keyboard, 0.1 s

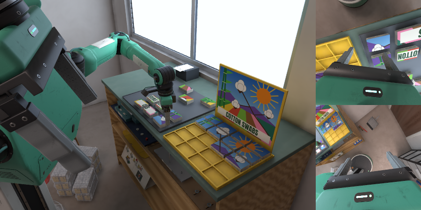R -95 153 225, 37 92 14, 16 8 -98, 110. L 11 607 912, 1 100 2, -10 -2 99, 90. Base. Camera 673, -2 51 86, 100 5 0

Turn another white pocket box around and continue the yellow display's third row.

L> a9 f2 w8 q6
